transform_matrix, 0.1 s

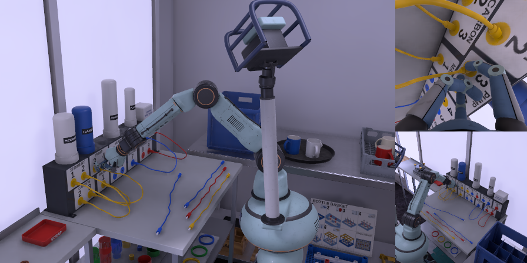R 685 184 140, 71 0 -71, 71 0 71, 27, tips 0 28 100, 17 7 143, -16 8 144. Base. Camera -283 1545 889, 33 -88 -33, -93 -36 2
matrix: 0.002 0.708 0.706 0.685 1.000 0.000 -0.003 0.184 -0.002 0.706 -0.708 0.140; gripper: 0.027; thumb: 0.000 0.028 0.100; index: 0.017 0.007 0.143; middle: -0.016 0.008 0.144
base: 0.000 0.000 0.000

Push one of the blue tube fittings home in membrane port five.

matrix: 0.002 0.708 0.706 0.685 1.000 -0.001 -0.002 0.184 -0.001 0.706 -0.708 0.140; gripper: 0.028; thumb: 0.000 0.028 0.102; index: 0.017 0.009 0.146; middle: -0.016 0.009 0.146
